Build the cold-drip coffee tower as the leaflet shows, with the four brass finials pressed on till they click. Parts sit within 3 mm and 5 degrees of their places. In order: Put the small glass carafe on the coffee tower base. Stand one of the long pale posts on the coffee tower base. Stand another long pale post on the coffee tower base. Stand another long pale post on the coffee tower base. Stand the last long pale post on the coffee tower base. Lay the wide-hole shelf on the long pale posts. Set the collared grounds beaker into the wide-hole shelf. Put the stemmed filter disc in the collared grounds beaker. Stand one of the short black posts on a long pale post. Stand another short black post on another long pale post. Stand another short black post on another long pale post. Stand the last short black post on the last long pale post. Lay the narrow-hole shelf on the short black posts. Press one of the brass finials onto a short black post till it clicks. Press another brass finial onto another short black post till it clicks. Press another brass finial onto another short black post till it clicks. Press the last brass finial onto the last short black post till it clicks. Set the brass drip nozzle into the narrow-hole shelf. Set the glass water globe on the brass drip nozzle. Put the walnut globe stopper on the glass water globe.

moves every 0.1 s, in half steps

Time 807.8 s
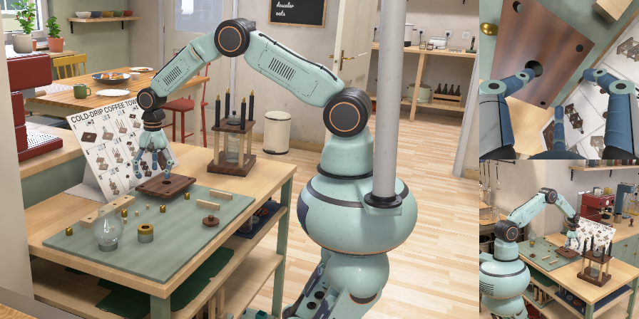C520 R435649626500600500409500541085t500449646i543525647m456525646e500534600

R498528501
R500526500
R500522500
R500514500
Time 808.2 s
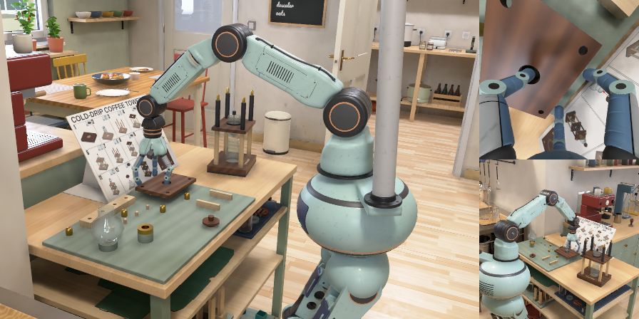C520 R435655626500600500409500542085t500449646i543525647m456525646e498538601

R500506500
hold
hold
Rt500511500i495497500m505497500
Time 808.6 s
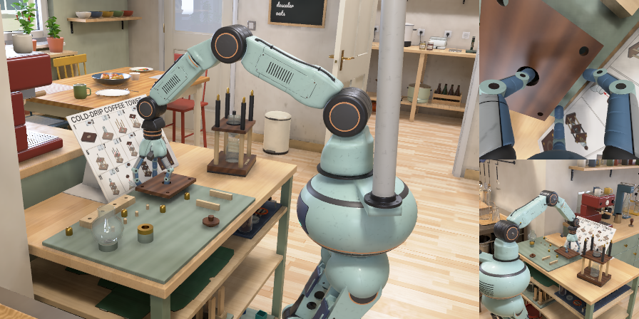C520 R435656626500600500409500542085t500449647i543525647m456525646e498538601

Rt500515502
Rt500508505i496498500
Rt500508504
Rt500509503m502499500
